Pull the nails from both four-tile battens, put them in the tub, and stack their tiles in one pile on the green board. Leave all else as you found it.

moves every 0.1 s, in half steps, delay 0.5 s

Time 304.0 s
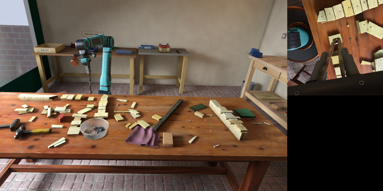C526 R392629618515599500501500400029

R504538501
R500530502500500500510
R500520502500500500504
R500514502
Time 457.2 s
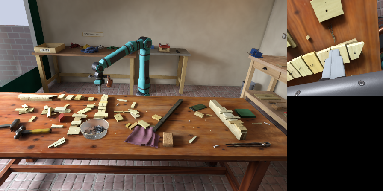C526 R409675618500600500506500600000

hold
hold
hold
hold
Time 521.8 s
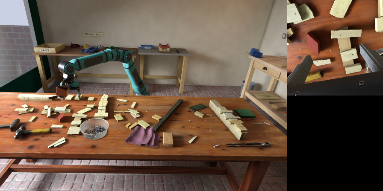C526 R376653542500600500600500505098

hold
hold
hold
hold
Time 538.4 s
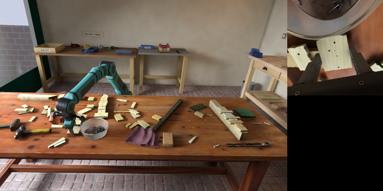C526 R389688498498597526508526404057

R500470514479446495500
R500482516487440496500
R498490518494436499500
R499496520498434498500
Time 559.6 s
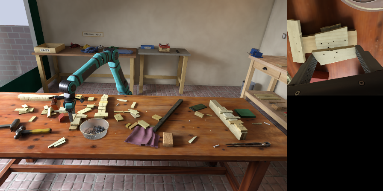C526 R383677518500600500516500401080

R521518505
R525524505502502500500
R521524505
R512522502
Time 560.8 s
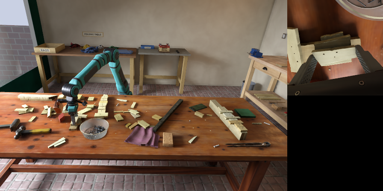C526 R386684518500600500515500401080

R502496502
hold
hold
hold
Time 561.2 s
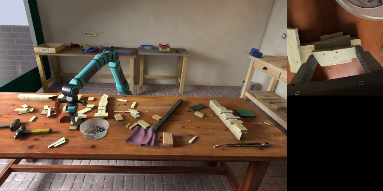C526 R386684518500600500515500401080

R502498502500500500515
hold
hold
hold
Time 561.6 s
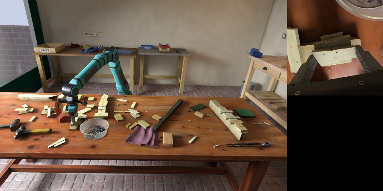C526 R386684518500600500515500401080

hold
hold
hold
hold
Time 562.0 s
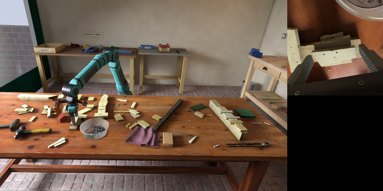C526 R386684518500600500515500401095

hold
hold
hold
R501478506500502500494
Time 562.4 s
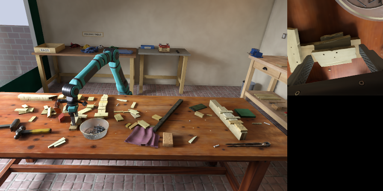C526 R386684518500600500515500401095

R500460514500504500472
R496450533500510502500
R495454555500518502490
R493468580500526500490
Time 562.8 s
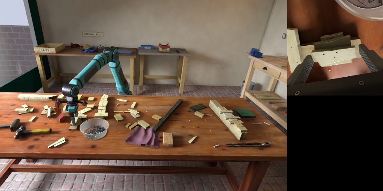C526 R386684518500600500515500401095

R491478596498532500490
R491490598500532500500
R492494590500530500500
R495496567500522500500
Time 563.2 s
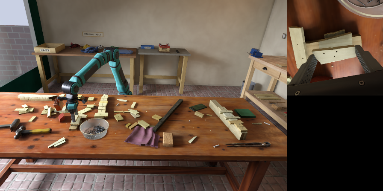C526 R386679521500600500512500401080

R496498547500516500500
R498496529
hold
hold
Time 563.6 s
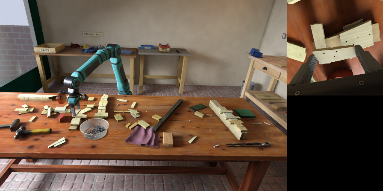C526 R384676535500600500496500400080

hold
hold
R506498469500490500500
R510498436500478500500
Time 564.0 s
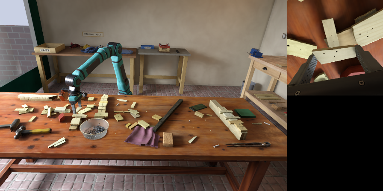C526 R383676542500600500488500401080

R514500407500468500500
R513504399500464500500
R513506405500468500500
R511512418500472500500
R510522440500480500500
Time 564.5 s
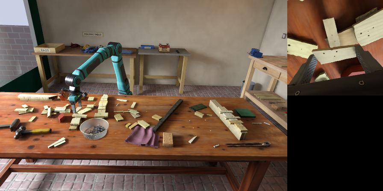C526 R384676540500600500489500401080

R507528461498486500500
R505528479498492500500
R503524492
R502518498
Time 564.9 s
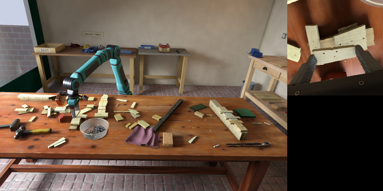C526 R385677527500600500506500400080

R502512502
hold
hold
hold
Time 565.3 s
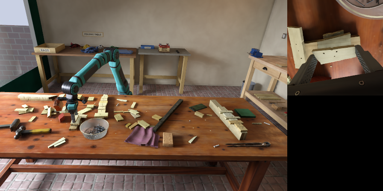C526 R386681519500600500515500401080

R500500502500500500515
hold
hold
R502496502
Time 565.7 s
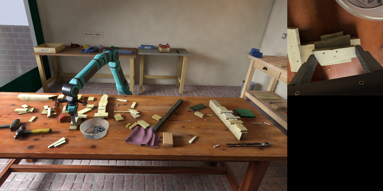C526 R386683518500600500516500401080

hold
hold
R503472504
R501450508500502500500
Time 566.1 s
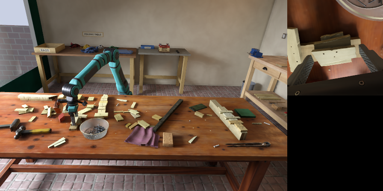C526 R386684518500600500516500401095

R500436526500508500500
R497442549500516500500
R494458577500526500500
R491472598500534500500
R490484602500536500500
R490490594500532502500
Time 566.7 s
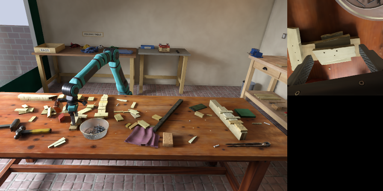C526 R386681519500600500516500401095

R495494571500524502500
R497496551500516502500
R498498531500510500500
hold
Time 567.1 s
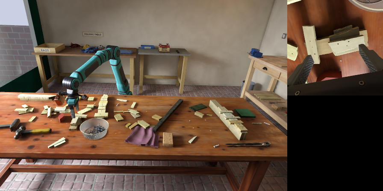C526 R385674528500600500504500400095

hold
hold
hold
R508508501500500500460
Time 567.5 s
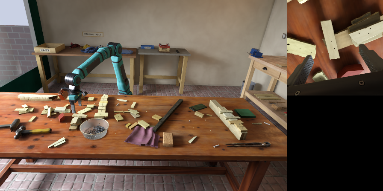C526 R384673541499600500488500401095

R514522500500500500460
R516538500502500500460
R516546500500500500473
R510552501
R506554503500500500500
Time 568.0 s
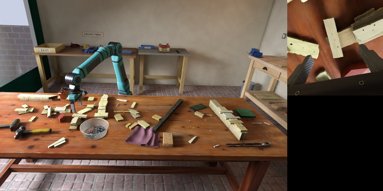C526 R384673542500600500487500401095

R504550501
R502544502
R502532502
R502520502
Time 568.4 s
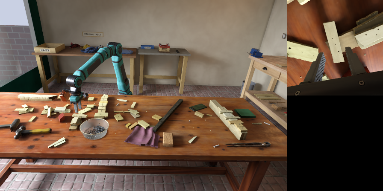C526 R385678542500600500487500401043

hold
hold
hold
R500498502500500500460
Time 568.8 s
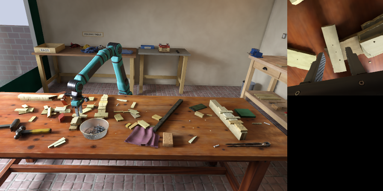C526 R386686542500600500487500401043

R500498502500500500460
R500498502500500500460
R502496502500500500473
hold
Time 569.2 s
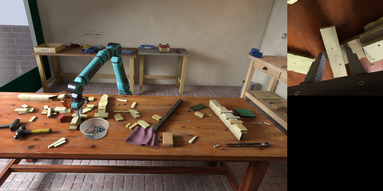C526 R386689542500600500487500401043

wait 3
R500480502
R500462502498498500500
R500442500
R502434498498494502500
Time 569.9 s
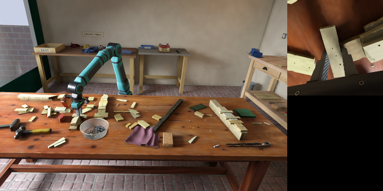C526 R386689542500600501487501401026

R503436492498484502500
R502446486500472500500
R503460477500458500500
R502476471500446500500
R503488465500440500500
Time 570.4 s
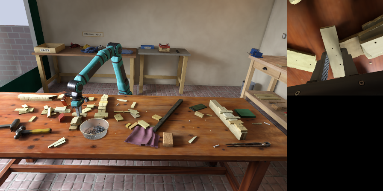C526 R386685542500600500488500401026

R505494463500436500500
R505496463500434500500
R505494463500434500500
R503494463500434500500
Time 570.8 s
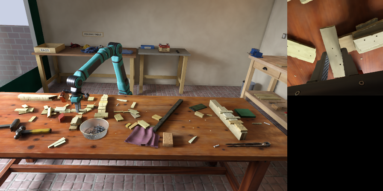C526 R386677540500600500500500400026

R503494463500434500500
R503496463498434500500
R503494463498434500500
R503496463498434500500
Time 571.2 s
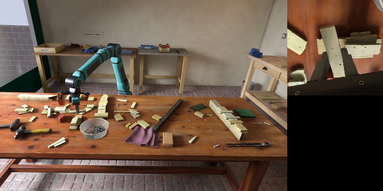C526 R386676534500600500532500405026

R503496463500434500500
R503496463500434500500
R503494463500434500500
R503496461500434500500
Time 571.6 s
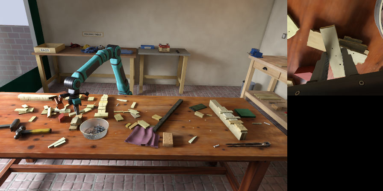C526 R387675527500600500567500426026

R505496463500436500500
R505494463500436500500
R503496465500438500500
R502496469500446500500
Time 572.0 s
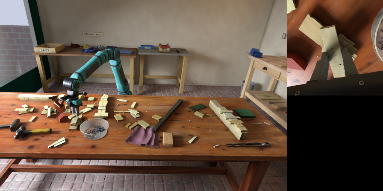C526 R387675522500600500587500450026

R503496475500454500500
R502496482498466500500
R502496488498476500500
hold
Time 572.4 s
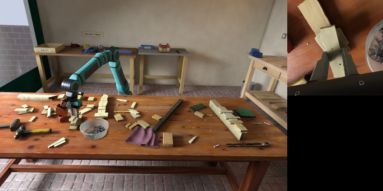C526 R387675516500600500599500483026

hold
hold
hold
R499504522
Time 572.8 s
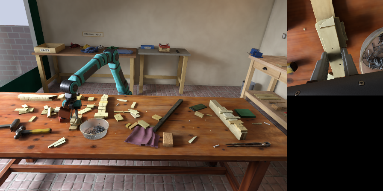C526 R388675512500600500599500510026

R495514539502500500500
R493522549
R494524543
R496524529
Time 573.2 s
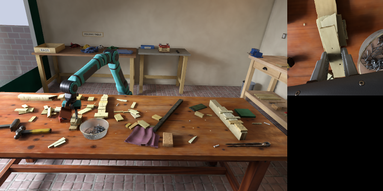C526 R388675511500600499599500516026

R500522518
R501516508
R503512504
hold
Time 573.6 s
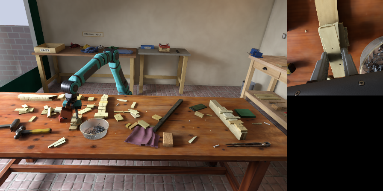C526 R386678516500600500599500516026

hold
hold
R502500502500500500515
hold
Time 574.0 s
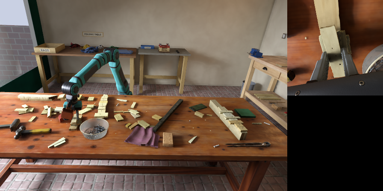C526 R386681518500600500599500516026

hold
hold
hold
hold
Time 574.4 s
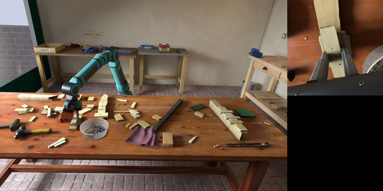C526 R386681518500600500599500516026

R501462504
R501426506
R500388516
R500370526
R496364545500506500500
R494368563500512500509
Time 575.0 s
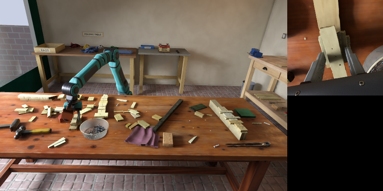C526 R386682518500600500599500516041

R493388586500524500500
R492410604500534500513
R490438620500548500500
R489462631500560500507
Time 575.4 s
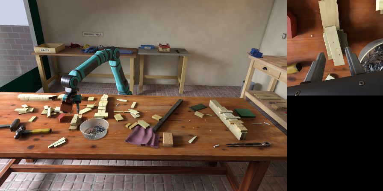C526 R386666520500600500599500516041

R488480639500570500500
R489490643502574500507
R489494645502576500500
R487496645502576500507
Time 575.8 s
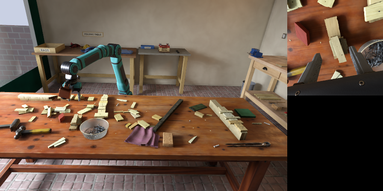C526 R384649533500600500600500503058

R487496645500578502500
R488496647500578502507
R490496647500578502500
R490496647500576500507
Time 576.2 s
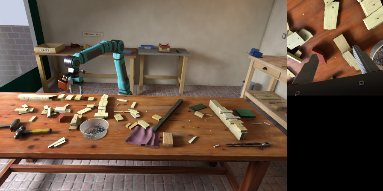C526 R382646554500600500594500467072

R487496645502576500500
R487496643502576500506
R488496637502574502500
R491496628502568502500
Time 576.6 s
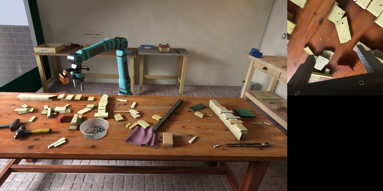C526 R380646577500600500573500431086

R493496612500558502500
R492498592500548502500
R495498567500536500500
R496498545502524500500
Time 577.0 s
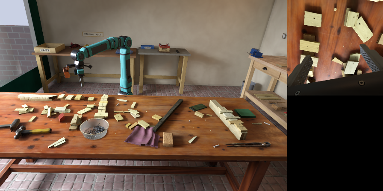C526 R378646599501600500539499408099

R498498527
R500498514
hold
hold
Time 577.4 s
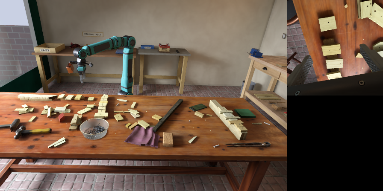C526 R376646616500600499508499400099

hold
hold
R464508503498500502503
R430522503
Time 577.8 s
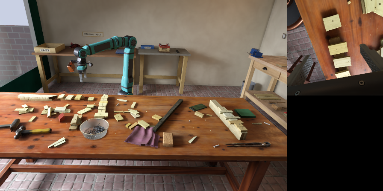C526 R376646620500600500500500400099

R410548504
R416574503
R434598505
R452614504
R466610505
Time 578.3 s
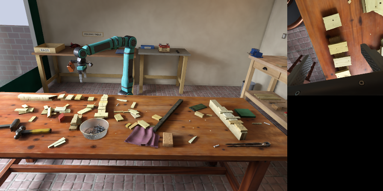C526 R374646620500600500500500400102

R476598503
R484572502
R490550503
R496528503
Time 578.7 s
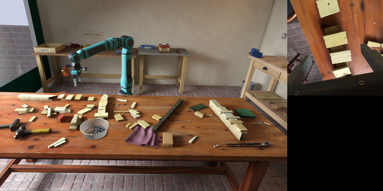C526 R361658620500600500500500400102

hold
hold
hold
hold
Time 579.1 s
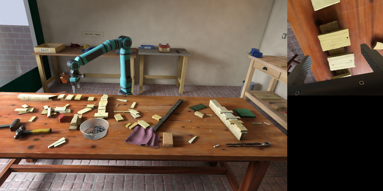C526 R357674620500600500500500400102

R508522501500500500497
R514544500500498500497
R516560500
R516560500
R510548501500500500500
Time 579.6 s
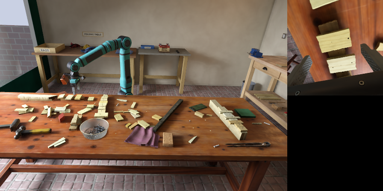C526 R356676621500600500500500400102

R508538501
R504526501
R502516502
R502508502
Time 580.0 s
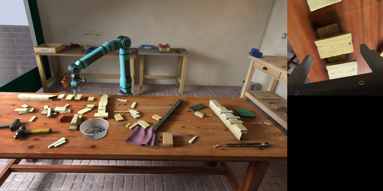C526 R358682620500600500501500400099

hold
hold
R502498502500500500460
R500498502500500500460
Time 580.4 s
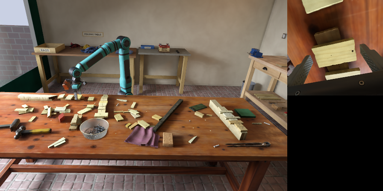C526 R359688620500600500501500400099

R500498502500500500460
R500498502500500500490
R502498502500500500490
R502498502500500500490
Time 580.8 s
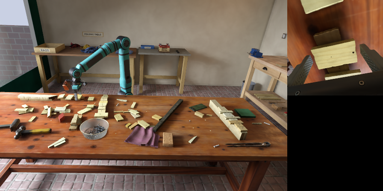C526 R359689620500600500501500400099

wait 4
R502486502
R500472502
R494458501
R482450500
R460452499
R437458500500502500500
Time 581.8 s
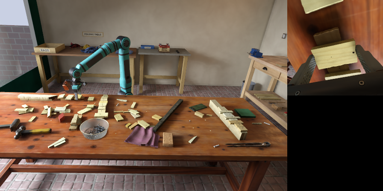C526 R359689620500600500501500400081

R411472500
R397482500500504500500
R397490500
R407494500
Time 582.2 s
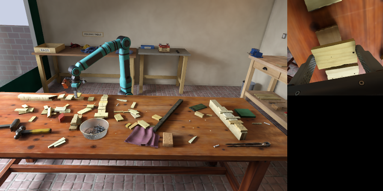C526 R357684620500600500501500400081

R432496501
R454496500500502502500
R474498501
hold
